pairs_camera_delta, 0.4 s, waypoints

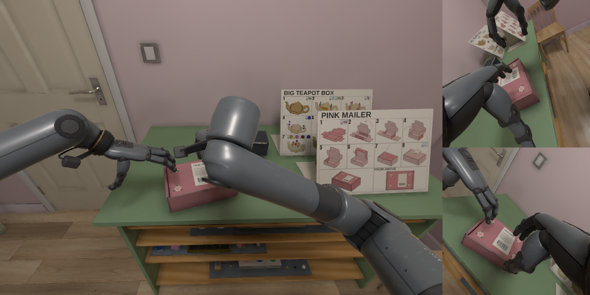R -37 43 483, -5 74 67, -32 -65 69, 59, tips 17 8 124, 27 84 125, 6 84 125, -16 85 121. L -217 92 523, 9 83 55, -91 30 -30, 96, tips 16 37 106, 32 -130 106, 6 -131 107, -21 -131 104. Base. Camera 1319, 0 -82 -57

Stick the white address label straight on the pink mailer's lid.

R: position x=+0 y=+1 z=-2 rotation rx=+0.1 ry=+0.0 rz=+0.1 grip=+1 thumb thumb_x=+0 thumb_y=+0 thumb_z=+0 index index_x=+0 index_y=+0 index_z=+0 middle middle_x=+0 middle_y=+0 middle_z=+0 ring ring_x=+0 ring_y=-1 ring_z=+0 | L: position x=+0 y=+0 z=+0 thumb thumb_x=+0 thumb_y=+0 thumb_z=+0 index index_x=+0 index_y=+0 index_z=+0 middle middle_x=+0 middle_y=+0 middle_z=+0 ring ring_x=+0 ring_y=+0 ring_z=+0 | base forward=+0 left=+0 turn_left=+0.0
